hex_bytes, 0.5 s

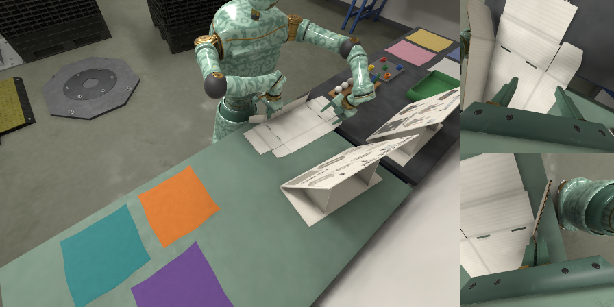R 200 774 771, 0 100 0, -52 0 85, 2. L 502 756 751, -23 93 28, 67 36 -65, 75. Base. Camera 818, 0 82 57, 100 0 0

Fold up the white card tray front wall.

7838198028047FE7E8FFF8C78B97E38BC881A1E58E800800800
